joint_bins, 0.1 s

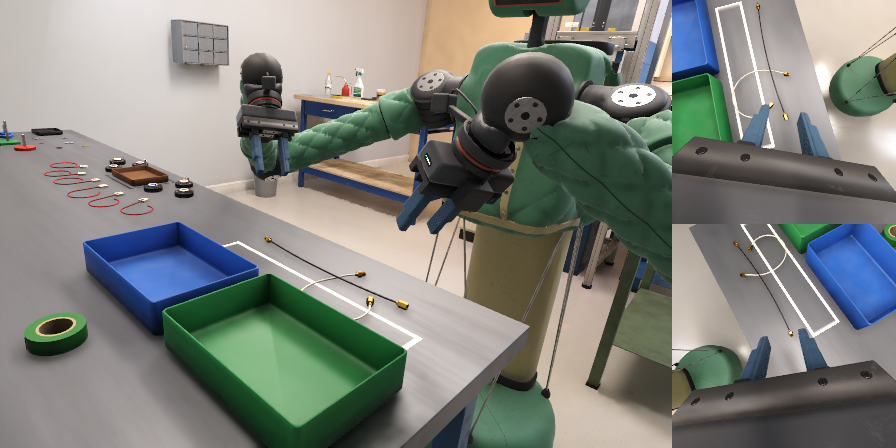R joints 48 49 -30 122 -98 86 -16, 704 -202 137, 28 55 -79, 94 -34 10, 40. L joints 56 39 -36 107 -84 100 -58, 735 157 139, -10 -55 -83, -89 42 -17, 40. Torso joints 560. Camera 1227 453 329, -69 -64 -34, -69 72 7

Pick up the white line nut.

131 125 123 124 129 134 123 93 138 128 113 123 132 129 117 93 128
